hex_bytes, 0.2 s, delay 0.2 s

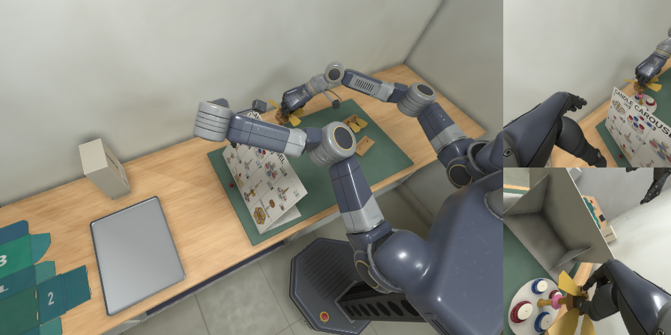R 175 763 718, -25 94 24, -85 -9 -52, 9, tips 16 28 124, 15 60 126, 6 44 66, -10 42 58, -22 41 52. L -44 563 471, 17 97 15, 28 10 -96, 96, tips 15 12 123, 21 -106 124, 4 -106 125, -13 -107 122, -28 -104 102. Base. Camera 981, 3 86 51, 100 -4 0

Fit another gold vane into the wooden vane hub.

7FF7907BA800800800E927F781A8028008008008017FC8128018108027FB7F3816800800800800800800000800800800800800800800800800800800800800800800800800800
